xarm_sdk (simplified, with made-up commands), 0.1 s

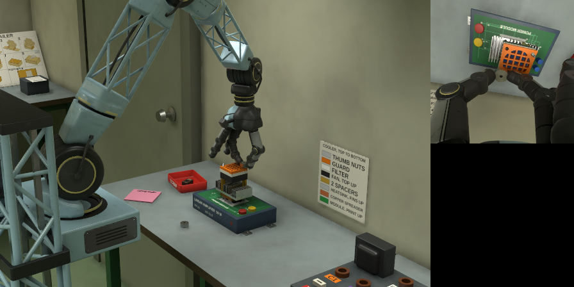R 665 80 184, 1 0 -100, -10 99 0, 18, tips 0 -24 175, 30 107 171, 0 17 177, -30 102 173. Camera -611 -1433 896, 58 75 -32, 79 -61 0
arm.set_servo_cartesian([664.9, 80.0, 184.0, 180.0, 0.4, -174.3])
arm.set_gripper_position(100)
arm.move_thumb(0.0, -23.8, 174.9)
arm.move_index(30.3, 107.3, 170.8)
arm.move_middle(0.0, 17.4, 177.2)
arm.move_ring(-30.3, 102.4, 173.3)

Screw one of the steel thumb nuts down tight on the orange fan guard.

arm.set_servo_cartesian([662.9, 79.0, 183.9, 180.0, 0.4, -197.8])
arm.set_gripper_position(16)
arm.move_thumb(0.0, -9.0, 169.4)
arm.move_index(30.3, 107.6, 170.6)
arm.move_middle(0.0, -6.0, 166.4)
arm.move_ring(-30.3, 102.1, 173.5)
